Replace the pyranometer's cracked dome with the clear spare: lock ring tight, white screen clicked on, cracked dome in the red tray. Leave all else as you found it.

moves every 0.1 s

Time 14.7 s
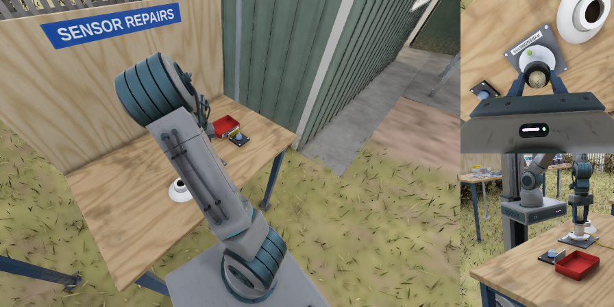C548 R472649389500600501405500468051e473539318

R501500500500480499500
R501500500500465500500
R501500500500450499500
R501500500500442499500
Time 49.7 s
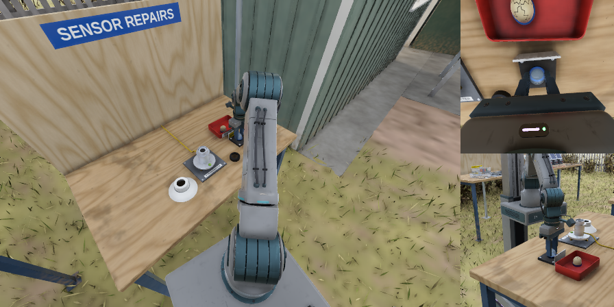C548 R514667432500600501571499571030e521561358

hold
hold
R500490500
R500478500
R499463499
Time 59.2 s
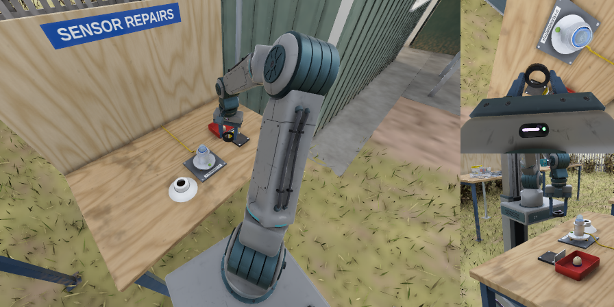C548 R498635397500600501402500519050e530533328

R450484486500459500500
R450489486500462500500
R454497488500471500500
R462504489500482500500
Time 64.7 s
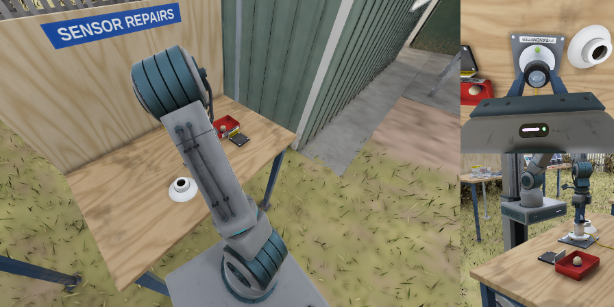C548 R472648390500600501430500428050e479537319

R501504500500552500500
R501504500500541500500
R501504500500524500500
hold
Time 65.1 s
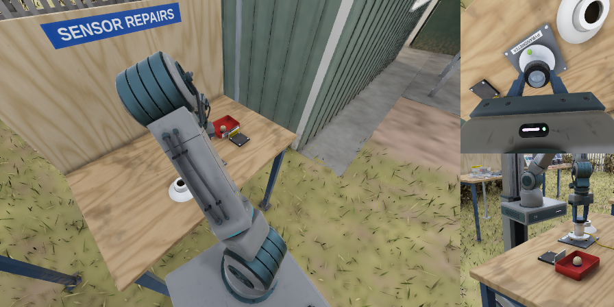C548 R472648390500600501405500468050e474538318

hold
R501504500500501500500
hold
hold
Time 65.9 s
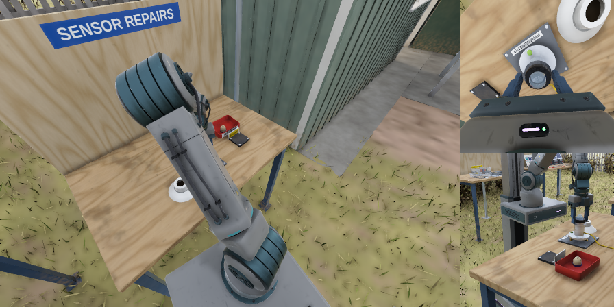C548 R472649389500600500405500469062e473539318

R500499499500493500500
R500499500500480500500
R500500500500464500500
R500500500500450500500
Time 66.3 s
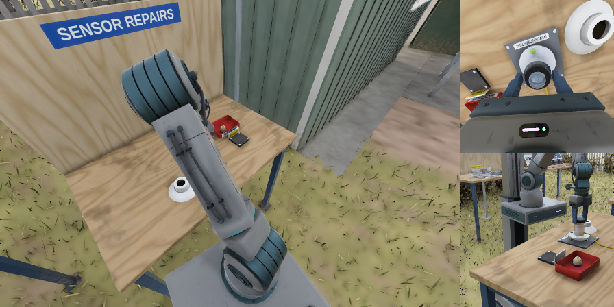C548 R472649389500600500421500439062e475538319

R500500500500442500500
R500499500500440501500
R500499500500440500500
R500499500500439500500
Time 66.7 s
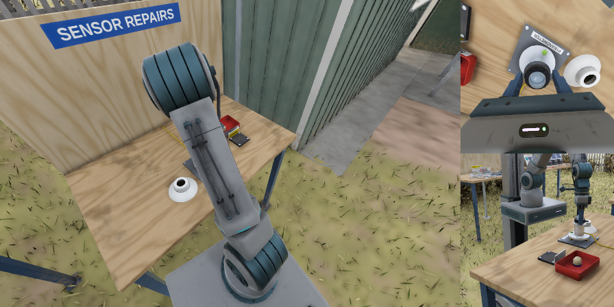C548 R472649389500600501491501400062e482536321

R500500500500439500500
R500500500500439501500
R500500500500440501500
R500500500500440500500
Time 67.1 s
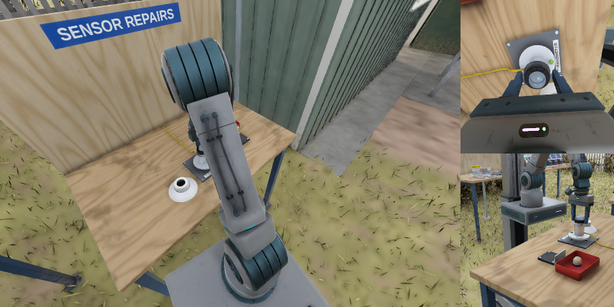C548 R472649389500600501568501427062e489535323

R500500500500440500500
R500500500500439500500
R500500500500439500500
R500500500500439500500
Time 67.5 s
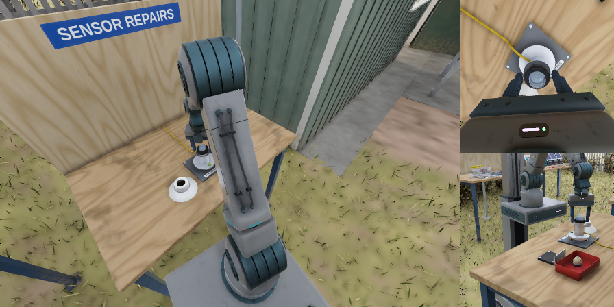C548 R472649389500600500600500502062e495534325

R500500500500440500500
R500499500500440500500
R500499500500440500500
R500500500500439500500
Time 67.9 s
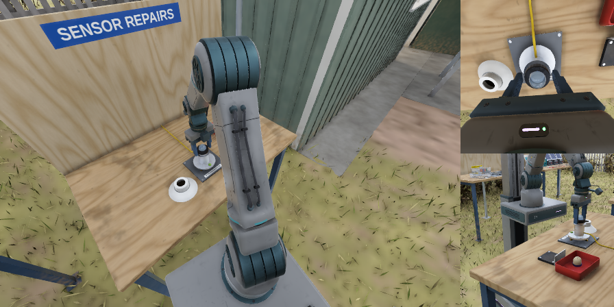C548 R472648389500600501566499576062e500534328

R500500500500439501500
R500500500500440501500
R500500499500440500500
R500500499500440500500
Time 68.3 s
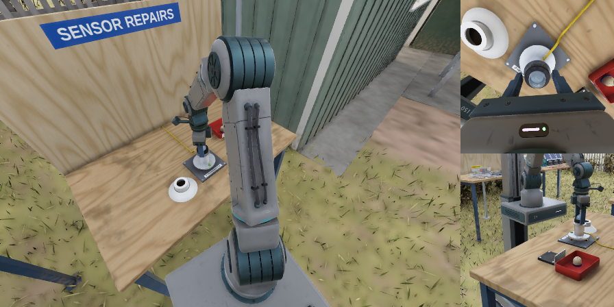C548 R472648389500600500488500599062e506535330

R500500500500439500500e519503508
R501500501500439500500
R500500500501439500500
R499500499500440501500
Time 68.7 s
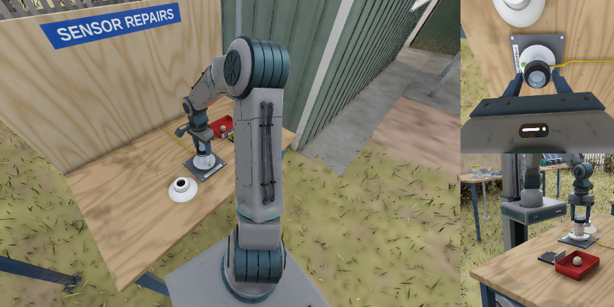C548 R472649389500600501418500557062e513536334

R500499499500440501500
R501499501500440500500
R500500500501444500500
R499500500500453500500
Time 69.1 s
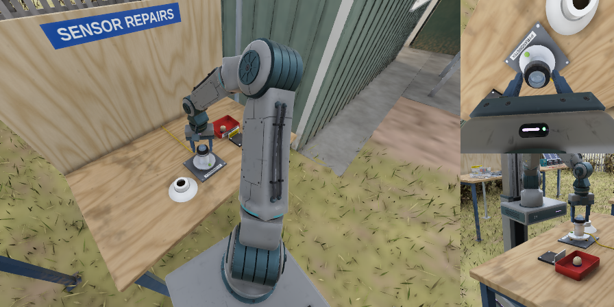C548 R472648389500600501402500481062e520539337

R500500500500468500500
R501500501500485500500
hold
R500500499
hold
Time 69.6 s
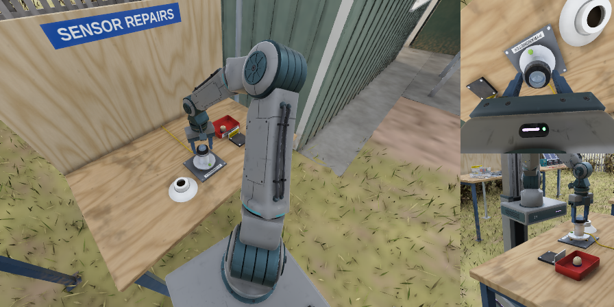C548 R472648389500600500408501462062e523540338

R500500500500500500474
hold
hold
hold
R500500500500502500500
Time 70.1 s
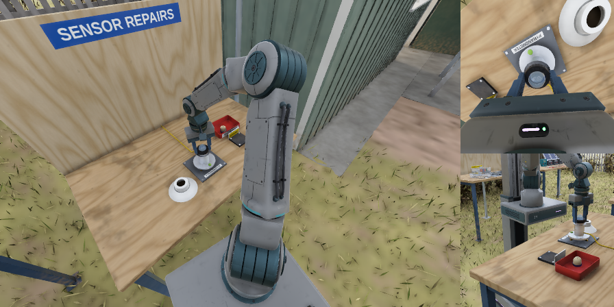C548 R472649389500600500408500462050e523540338

R500500500500514500500
R500500500500529500500
R500500500500544500500
R500500500500554500500
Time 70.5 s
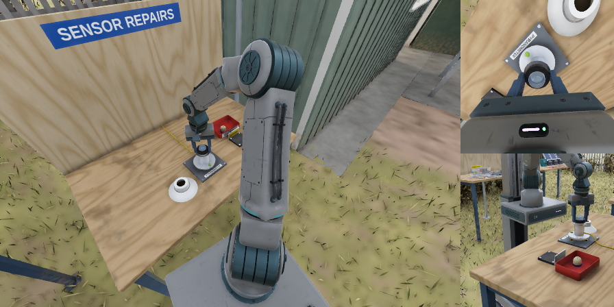C548 R472649389500600500400500496050e520538337

R500500500500559500500
R500500500500560500500
R501500500500561500500
R501501500500561500500
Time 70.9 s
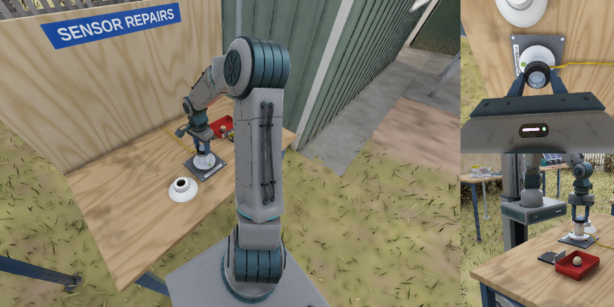C548 R472648389500600501422500562050e512536333

R501501500500561500500
R501501500499560500500
R501501500499561500500
R501501500500561500500
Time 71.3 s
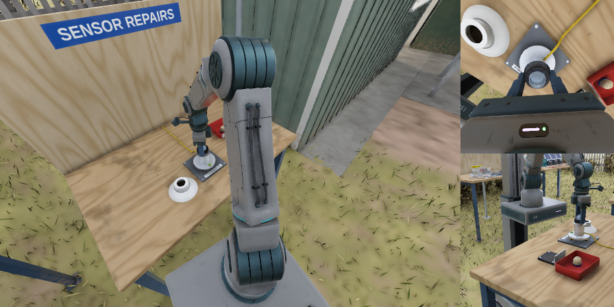C548 R472648389500600501505499600050e506535330

R501501500500561500500
R501501500499560500500
R501501499499560500500
R501501499499561500500
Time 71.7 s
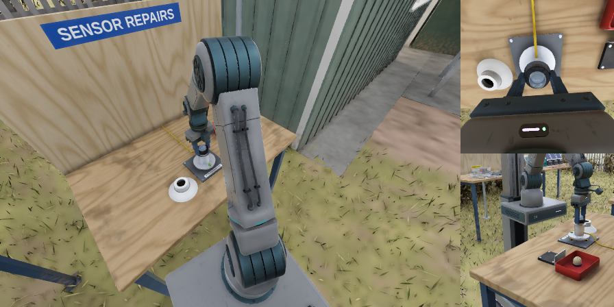C548 R472648390500600501570499571050e500534328

R501501499499561500500
R501501499499561500500
R501501499499560500500
R501501499499560500500
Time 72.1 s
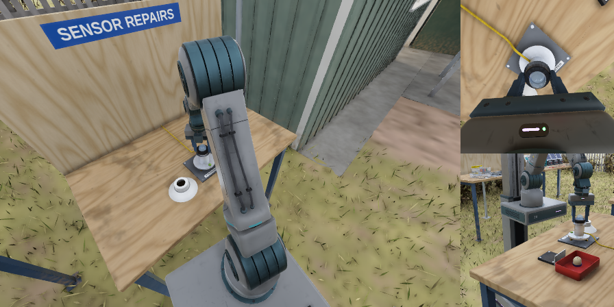C548 R472648390500600501600500495050e494534325

R501501499500561500500
R500501499500561500500
R500501499500561500500
R500501499500560500500
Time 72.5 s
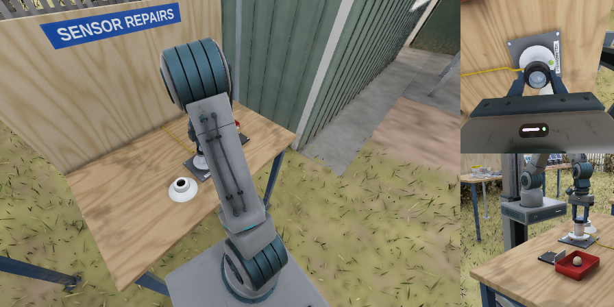C548 R472648389500600501555500416050e488535323

R500501500500560501500e488502497
R500501500500561500500
R500501500500561500500
R500501500500561500500
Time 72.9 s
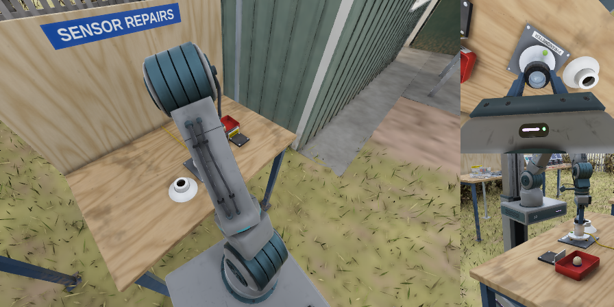C548 R472649389500600500485500401050e482536321

R500501500500560500500
R500501500500559500500
R500501501500551500500
R500501501500540500500
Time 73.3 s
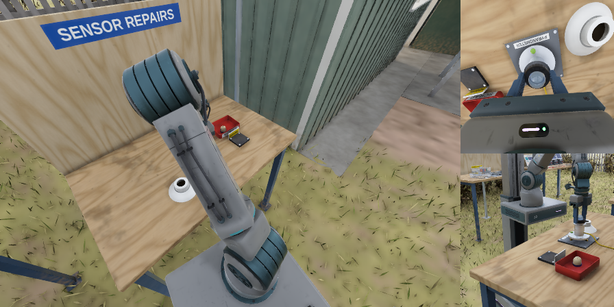C548 R472649389500600500413500450050e475538318

R500501501500524500500
hold
hold
hold
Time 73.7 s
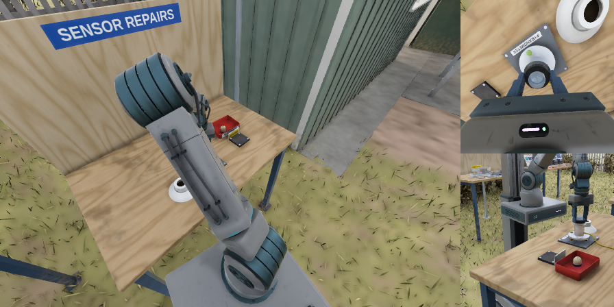C548 R472649389500600500405500469050e473539318

R500501501500499500512
hold
hold
R501500500500500500500
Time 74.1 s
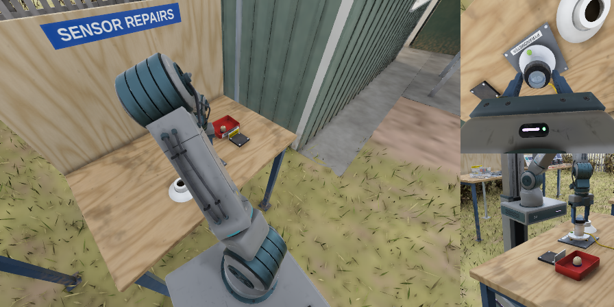C548 R472649389500600500405500469062e473539318

R501500500500493500500
R500500500500479500500
R500500499500463500500
R500500499500450500500
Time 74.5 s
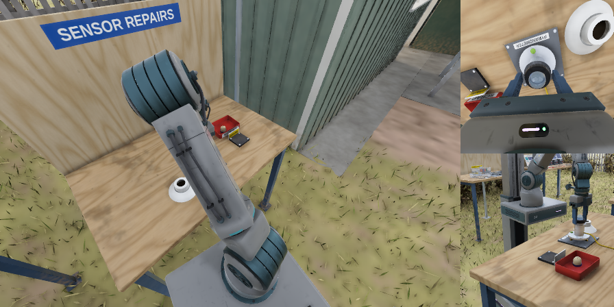C548 R472649389500600500421500439062e475538319

R500500500500443500500
R500499501500440500500
R500499500500439501500
R500499500500439501500
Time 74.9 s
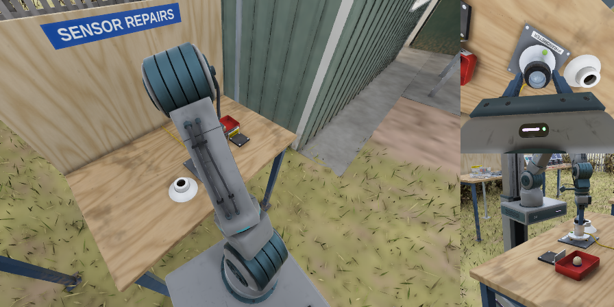C548 R472649389500600500492500400062e482536321

R500500500500440500500
R500500500500440500500
R500500500500440500500
R501500500500439500500
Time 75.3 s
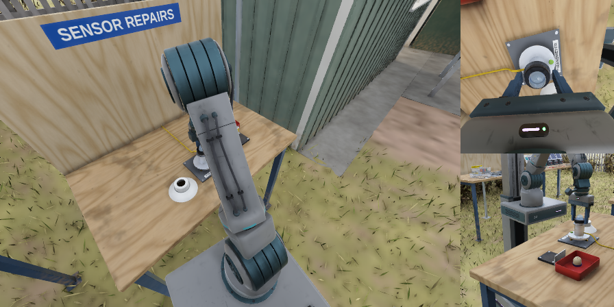C548 R472649389500600501568500427062e489535323

R500500500500439500500
R499500500500439500500
R500500500500440500500
R500500500500440500500
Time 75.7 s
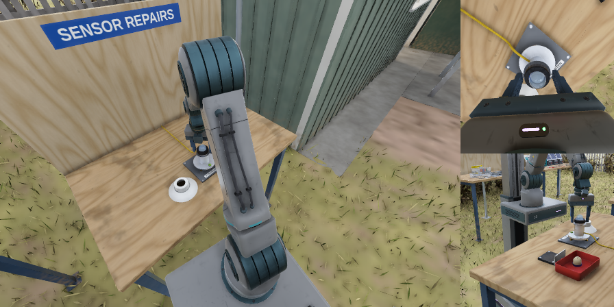C548 R472649389500600501600500502062e495534326

R500500500500440500500
R500500500500439500500
R500500500500439500500
R500500500500440500500
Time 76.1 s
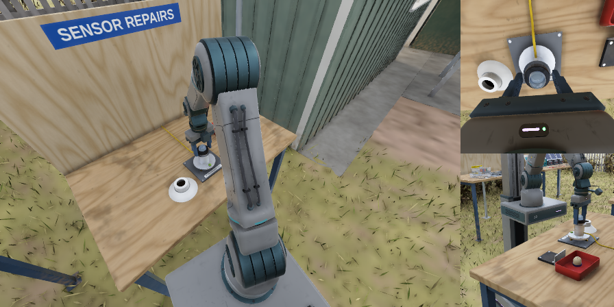C548 R472649389500600501573499569062e500534328

R500500500500440500500
R500500500500439500500
R500500499500439500500
R500500499500440500500
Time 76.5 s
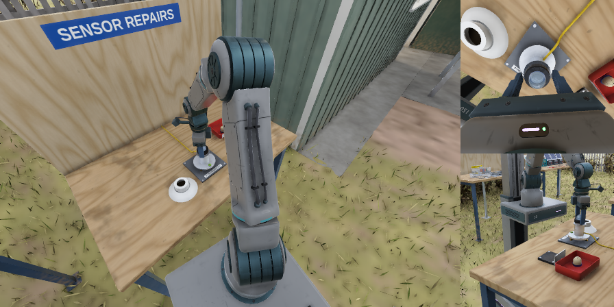C548 R472649389500600501487499599062e506535331

R500500500500440500500
R500499500500439500500
R501499500500439500500
R500500500500440501500e521506509
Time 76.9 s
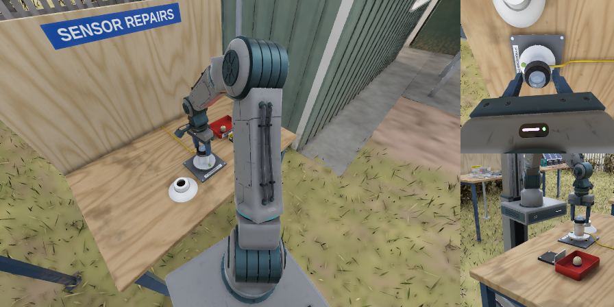C548 R472649389500600501418500557062e513536333

R500500500500440501500
R500500500500440500500
R500500500500444500500
R500500500500453500500
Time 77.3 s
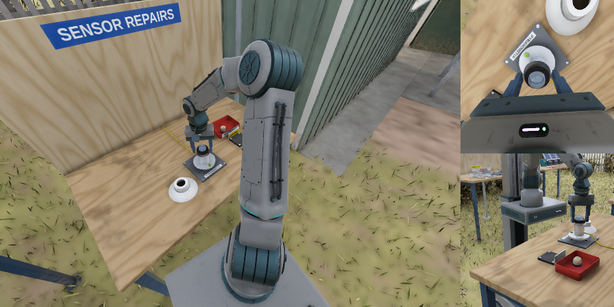C548 R472649389500600500401500490062e520539337

R501500500500468500500
R500500500501485500500
R500500500500496500500
hold
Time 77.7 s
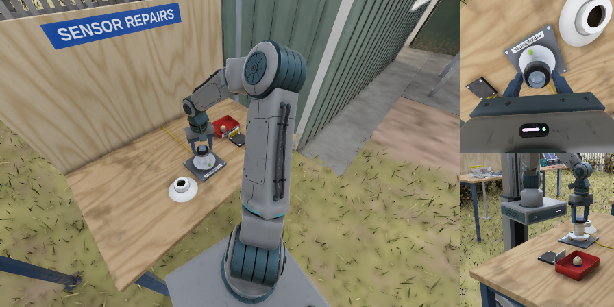C548 R472649389500600500408501462062e523540338

R500500500
R500500500500500500474
hold
R500500500
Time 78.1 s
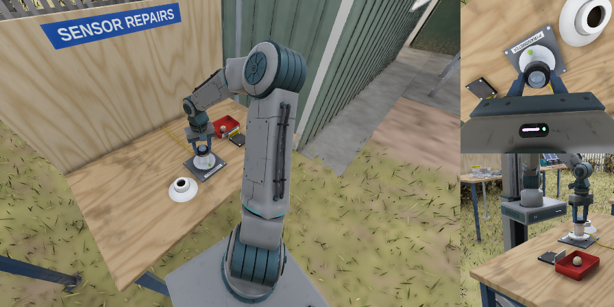C548 R472649389500600500408500462051e523540339

hold
R500500500500502500500
R500500500500511500500
R500500500500523500500
R500500500500539500500
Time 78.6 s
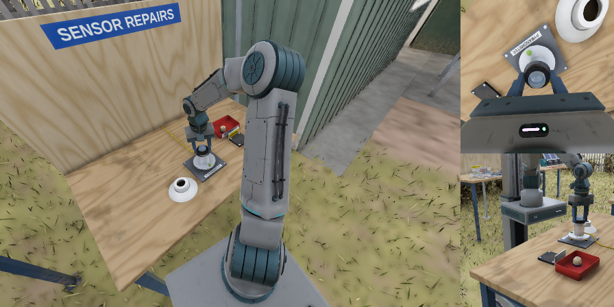C548 R472649389500600500404500470051e521540338

R500500500500552500500
R500500500500558500500
R500501500500560500500
R500501500500560500500
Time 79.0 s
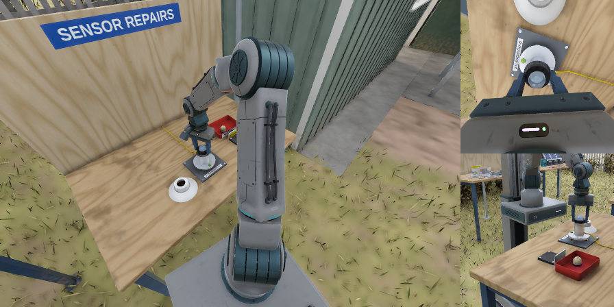C548 R472649389500600501413500549051e515537335

R500501500500560500500
R500501500500560500500
R500501500499560500500
R500501500499560500500
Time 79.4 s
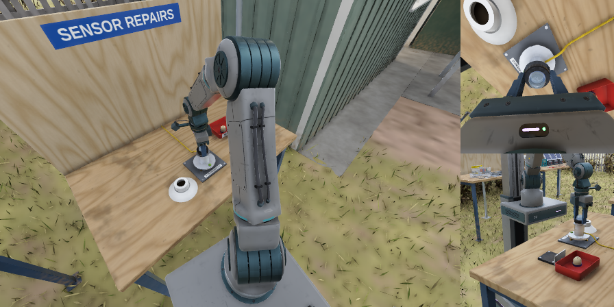C548 R472649389500600501477499597051e508535331

R500501500500560500500
R500501500499561500500
R500501500499561500500
R500501499499560500500
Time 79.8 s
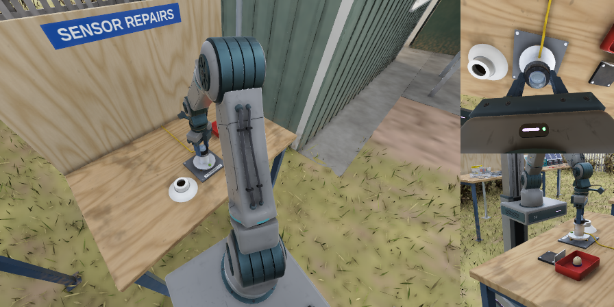C548 R472649390500600501548499588051e502534329

R500501499499560500500
R500501499499560500500
R500501499499560500500
R500501499499560500500
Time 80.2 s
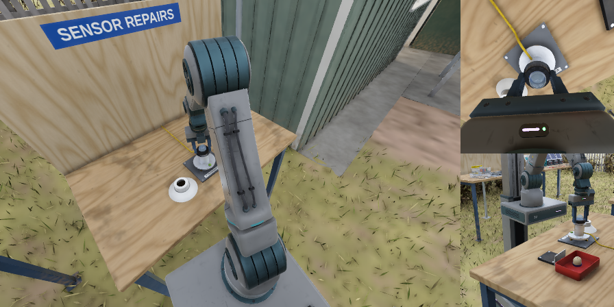C548 R472649389500600501597499524051e496534326

R500501499499560500500
R500501499500560500500
R500501499500560500500
R500501499500560501500
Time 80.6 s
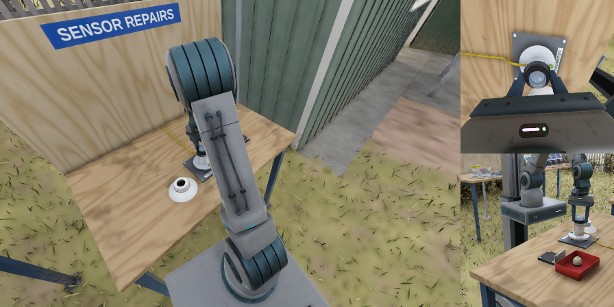C548 R472649389500600501577500436051e490535324

R500501499500560501500e489502496
R500501499500560500500
R500501499500560500500
R500501500500560500500
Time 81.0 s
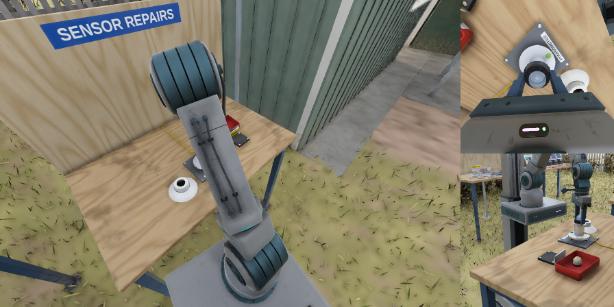C548 R472649389500600500515500401051e484536322

R500501500500560500500
R500501500500560500500
R500501500500559500500
R500501500500550500500
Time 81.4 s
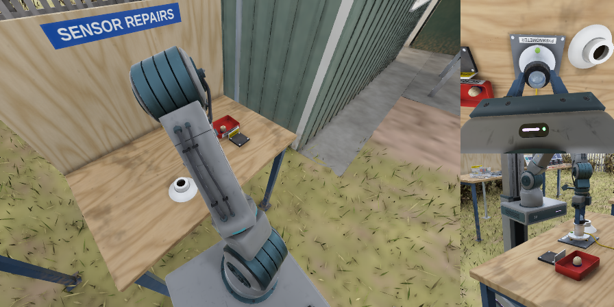C548 R472649389500600500438500422051e477537319

R500501500500539500500
R500501500500529500500
R500501500500522500500
R500501499500514500500
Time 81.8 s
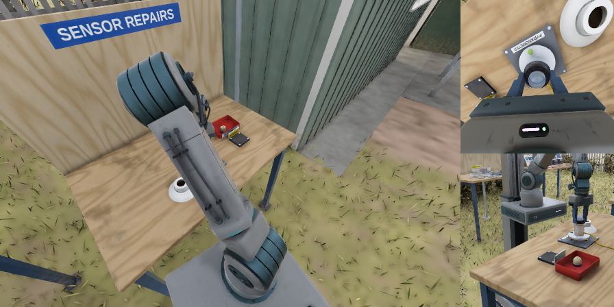C548 R472649389500600501408500460051e474539318

hold
hold
R500501500500504500518
hold
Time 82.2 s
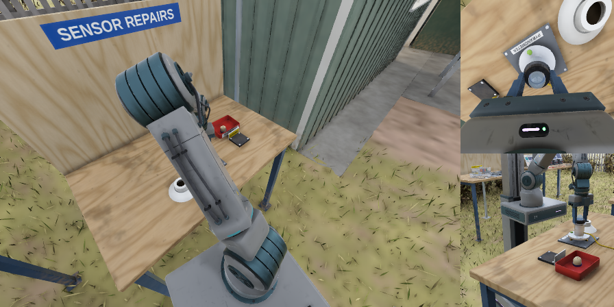C548 R472649389500600501406500465050e473539318

hold
hold
R500500500
hold
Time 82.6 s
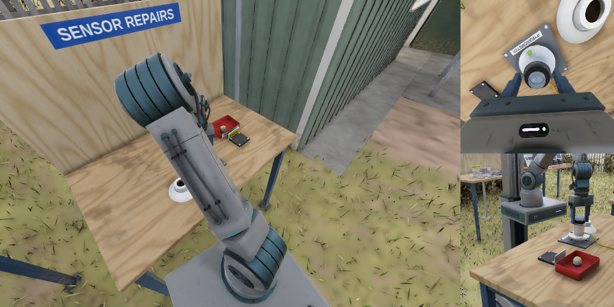C548 R472649389500600501405500469068e473539318

hold
R500489500
R500477500
R499465499500496500500
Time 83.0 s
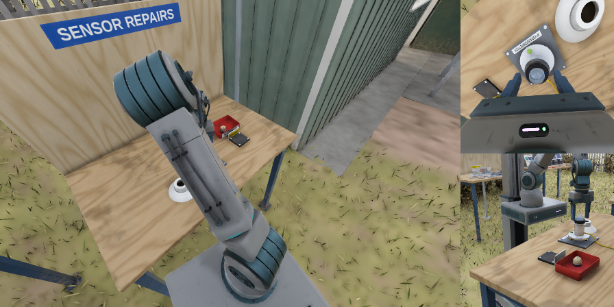C548 R472645389500600501405500469068e474538316

R498462496500490500503
R493468489500479500500
R488478480500470500500
R483492473499463500500
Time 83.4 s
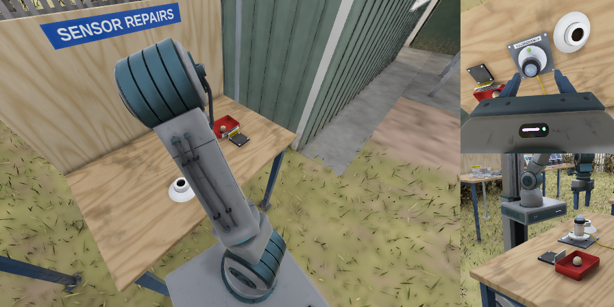C548 R468632384500600501420500440071e480531309

R482501471499461499505
R482506470499460499500
R482507470500461500500
R483506470500461501500
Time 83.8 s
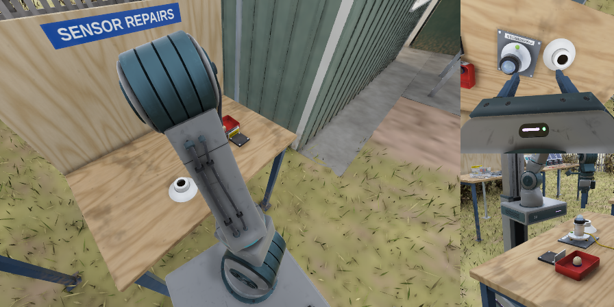C548 R461634372500600501463501407076e485528303

R483507470500461500504
R483510471499461500500
R483515473499461500503
R486521477499461500500
